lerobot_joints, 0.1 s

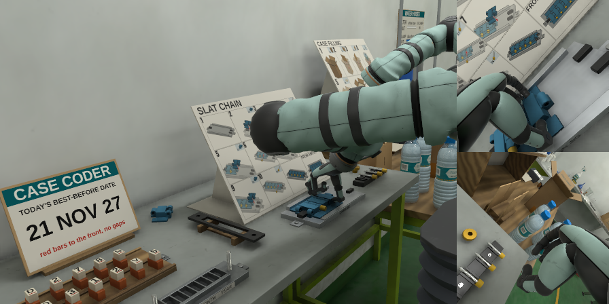R joints 104 70 -96 128 138 -135 -144, 393 -274 132, 0 0 -100, 0 -100 0, 11, tips 15 23 90, 14 56 92, 5 36 62. L joints 84 32 -87 115 71 -105 139, 434 -2 17, 0 0 -100, -100 1 0, 26, tips 14 -13 91, 13 -65 91, 5 -38 52. Torso joints 236. Base. Camera -29 846 395, 65 -71 -25, -74 -67 -5
{"right_j1.pos": 104.1, "right_j2.pos": 70.0, "right_j3.pos": -96.5, "right_j4.pos": 127.5, "right_j5.pos": 138.1, "right_j6.pos": -134.5, "right_j7.pos": -143.8, "right_grip.pos": 13, "right_thumb_x.pos": 14.6, "right_thumb_y.pos": 22.9, "right_thumb_z.pos": 90.4, "right_index_x.pos": 14.3, "right_index_y.pos": 55.9, "right_index_z.pos": 91.9, "right_middle_x.pos": 5.3, "right_middle_y.pos": 36.3, "right_middle_z.pos": 62.2, "left_j1.pos": 83.5, "left_j2.pos": 32.0, "left_j3.pos": -86.8, "left_j4.pos": 114.9, "left_j5.pos": 71.4, "left_j6.pos": -105.5, "left_j7.pos": 139.1, "left_grip.pos": 32, "left_thumb_x.pos": 13.8, "left_thumb_y.pos": -12.8, "left_thumb_z.pos": 90.8, "left_index_x.pos": 13.5, "left_index_y.pos": -65.0, "left_index_z.pos": 91.1, "left_middle_x.pos": 5.3, "left_middle_y.pos": -37.7, "left_middle_z.pos": 52.3, "t1.pos": 236.4, "forward.pos": 0.0, "left.pos": 0.0, "turn_left.pos": 0.0}

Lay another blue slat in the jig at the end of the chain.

{"right_j1.pos": 104.2, "right_j2.pos": 70.0, "right_j3.pos": -96.5, "right_j4.pos": 127.6, "right_j5.pos": 138.2, "right_j6.pos": -134.6, "right_j7.pos": -143.7, "right_grip.pos": 13, "right_thumb_x.pos": 14.5, "right_thumb_y.pos": 22.8, "right_thumb_z.pos": 90.4, "right_index_x.pos": 14.7, "right_index_y.pos": 55.4, "right_index_z.pos": 91.9, "right_middle_x.pos": 5.3, "right_middle_y.pos": 36.4, "right_middle_z.pos": 62.2, "left_j1.pos": 83.7, "left_j2.pos": 32.1, "left_j3.pos": -86.7, "left_j4.pos": 115.1, "left_j5.pos": 71.6, "left_j6.pos": -105.7, "left_j7.pos": 139.2, "left_grip.pos": 37, "left_thumb_x.pos": 12.9, "left_thumb_y.pos": -10.5, "left_thumb_z.pos": 90.8, "left_index_x.pos": 13.5, "left_index_y.pos": -68.0, "left_index_z.pos": 91.1, "left_middle_x.pos": 5.3, "left_middle_y.pos": -37.8, "left_middle_z.pos": 52.3, "t1.pos": 236.4, "forward.pos": 0.0, "left.pos": 0.1, "turn_left.pos": 0.0}
